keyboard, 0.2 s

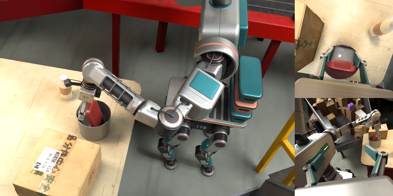R 108 929 1422, 26 25 -93, -97 11 -24, 144. L -182 1204 906, -20 98 3, 15 0 99, 76. Camera 2142, 6 77 63, 100 -8 0

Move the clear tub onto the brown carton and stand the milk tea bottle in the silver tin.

L> a1 r14 x10
